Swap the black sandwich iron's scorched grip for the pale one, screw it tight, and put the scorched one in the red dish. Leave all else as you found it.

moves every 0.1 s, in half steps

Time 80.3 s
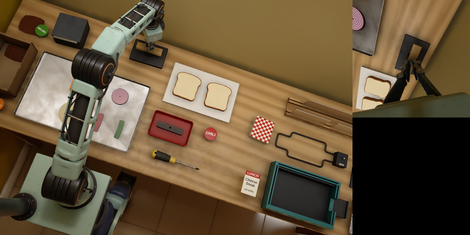C574 R506809417501600500477500597010e467706346

R496500499500610500500
R496500499500610500500
R496500499500604500500
R496500499500574500500
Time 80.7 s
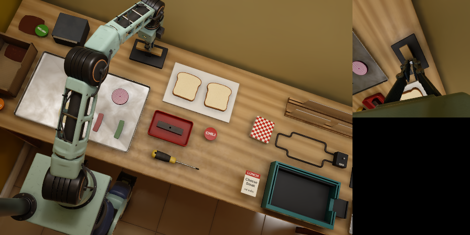C574 R506809417500600500555500583010e462708348

R497498500500538500510
R497498500500506500508
R497498500500480500500
R498500499499440502500
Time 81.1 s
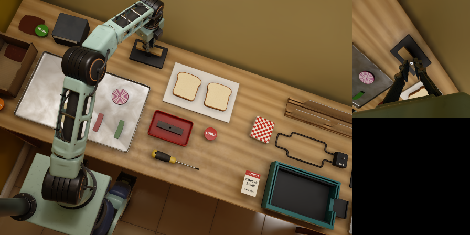C574 R505808418500600500563500578018e461708348

R501500498499406502500
R502498501500392500500
R500498500500390500500
R500500500500392500500
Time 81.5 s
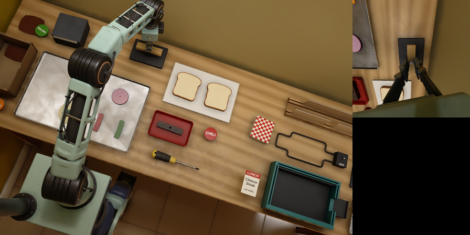C574 R505808417501600500492500600018e466706346

R501502498499390502500
R501500498499390502500
R500500500502390501500
R500500500502390501500
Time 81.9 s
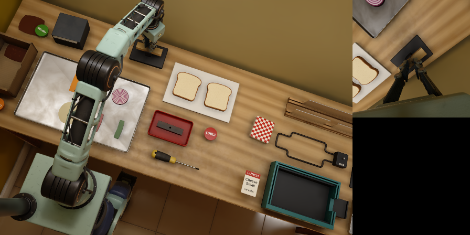C574 R506808417500600500421500562018e471705344

R500500500500388500500
R500500500500388500500
R500500500500390500500
R500500500500392500500
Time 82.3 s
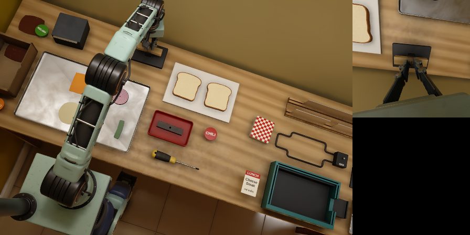C574 R506808417500600501402500483018e477705341

R500500500500390500500
R500500500500390500500
R500500500498388499500
R500502500498390499500
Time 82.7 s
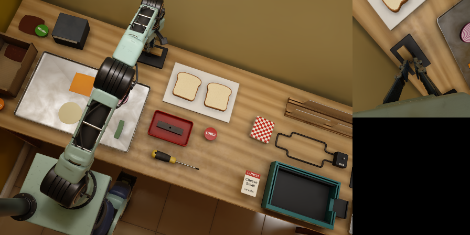C574 R506808417500600500447500415018e482705339

R500502500499390502500
R501502498499390502500
R502502501500398500500
R499500502500436500500
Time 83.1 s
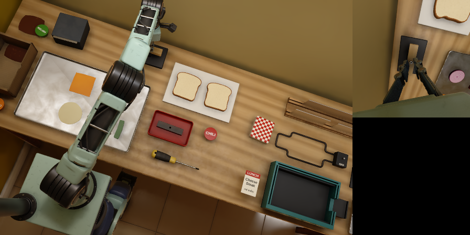C574 R506809417500600500525500403018e487708337

R500500500500478500500
hold
R500500500500500500482
hold
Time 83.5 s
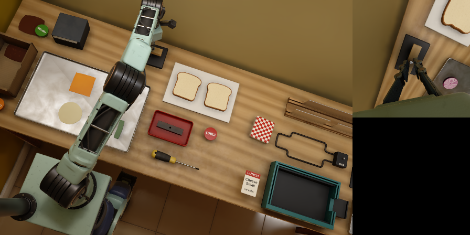C574 R506809417500600500535500406018e488708337

hold
hold
hold
hold
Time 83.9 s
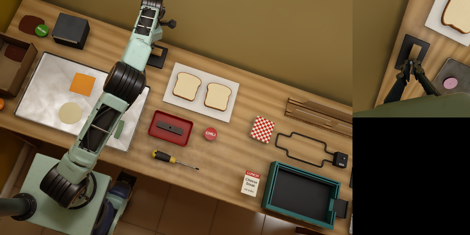C574 R506809417500600500535500406010e487708337

hold
hold
R500500500502546501500
R500500500502594501500
R500500500500612500500
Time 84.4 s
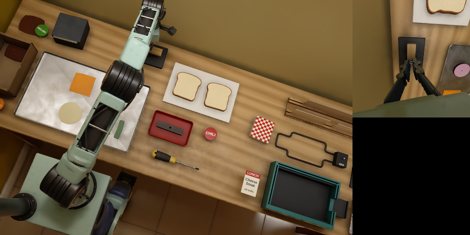C574 R506809417499600501490500400010e486707338

R500500500498610499500
R500500500498610499500
R500500500498612499500
R498500499500610500500
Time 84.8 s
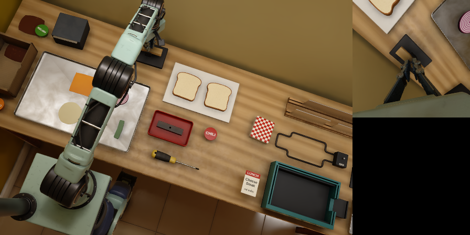C574 R506809418500600500420500439010e480706340

R498500499500610500500
R498500499500612500500
R498500499498610499500
R498500499498610499500
